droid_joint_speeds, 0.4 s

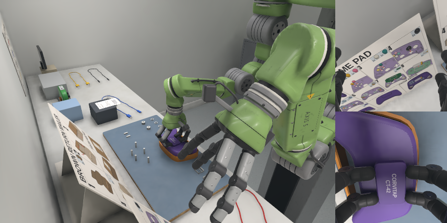R joints -15 -23 84 42 45 -128 42, 473 -89 51, 3 1 -100, 95 32 3, 33, tips 18 -25 126, 18 24 127, -18 25 127, -18 -24 126. L joints 23 7 58 92 119 160 168, 549 362 343, 64 12 -76, -16 -94 -29, 126, tips 18 74 147, 18 -74 147, -18 -74 147, -18 74 147. Torso joints 703. Base. Camera 654 596 622, -19 -84 -51, -98 22 0

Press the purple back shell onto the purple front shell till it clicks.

[0.00, -0.02, 0.18, -0.01, 0.07, -0.13, 0.08, 0.86, 0.000, 0.000, 0.000, 0.000, 0.000, 0.000, 0.000, 0.000, 0.000, 0.000, 0.000, 0.000, 0.01, -0.03, 0.03, 0.01, -0.01, 0.02, -0.02, 0.00, 0.000, 0.000, 0.000, 0.000, 0.000, 0.000, 0.000, 0.000, 0.000, 0.000, 0.000, 0.000, 0.000, 0.000, 0.001, 0.000]
